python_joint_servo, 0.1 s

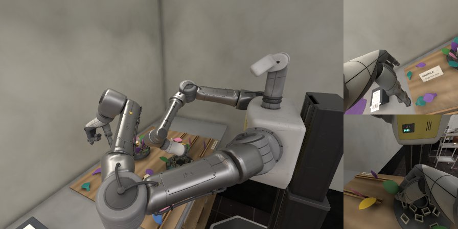R joints 101 14 -99 90 140 -99 -80, 430 -20 64, -3 -64 -77, -100 2 2, 1, tips 16 38 135, 17 62 136, 7 48 74, -11 45 65. L joints 63 70 -40 116 64 -91 61, 662 322 260, -1 0 -100, -99 -12 1, 73, tips 9 10 133, 17 -111 135, 7 -47 80, -11 -43 71. Torso joints 629. Base. Camera 101 726 641, 44 -81 -38, -88 -47 -3
right.servo_j([1.758, 0.249, -1.723, 1.576, 2.447, -1.728, -1.403])
right.gripper.move(0.001)
right.move_thumb(0.016, 0.038, 0.135)
right.move_index(0.017, 0.062, 0.136)
right.move_middle(0.007, 0.048, 0.074)
right.move_ring(-0.011, 0.045, 0.065)
left.servo_j([1.106, 1.220, -0.694, 2.028, 1.111, -1.589, 1.071])
left.gripper.move(0.073)
left.move_thumb(0.009, 0.010, 0.133)
left.move_index(0.017, -0.111, 0.135)
left.move_middle(0.007, -0.047, 0.080)
left.move_ring(-0.011, -0.043, 0.071)
torso.move(0.629)
base.move(0.000, 0.000, 0.000)

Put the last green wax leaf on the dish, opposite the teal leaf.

right.servo_j([1.749, 0.242, -1.730, 1.576, 2.435, -1.721, -1.397])
right.gripper.move(0.000)
right.move_thumb(0.016, 0.045, 0.133)
right.move_index(0.018, 0.055, 0.134)
right.move_middle(0.007, 0.047, 0.073)
left.move_index(0.017, -0.113, 0.135)
left.move_middle(0.006, -0.047, 0.080)
left.move_ring(-0.011, -0.043, 0.072)
